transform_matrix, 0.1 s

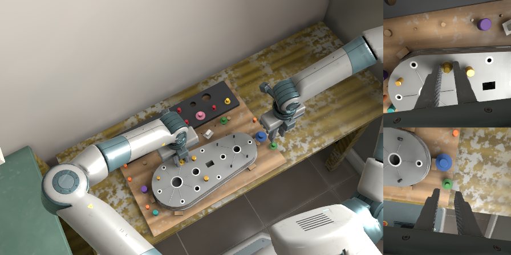R 438 -229 116, 0 0 -100, 0 -100 0, 28. L 538 80 68, 0 0 -100, 0 -100 0, 22. Base. Camera 52 203 1292, 42 -16 -89, -48 -87 -8
right matrix: 1.000 -0.002 0.001 0.438 -0.002 -1.000 0.000 -0.229 0.001 0.000 -1.000 0.116; gripper: 0.028
left matrix: 1.000 0.000 0.003 0.538 0.000 -1.000 0.000 0.080 0.003 0.000 -1.000 0.068; gripper: 0.022
base: 0.000 0.000 0.000

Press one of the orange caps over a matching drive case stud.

left matrix: 1.000 0.000 0.001 0.538 0.000 -1.000 0.001 0.081 0.001 -0.001 -1.000 0.071
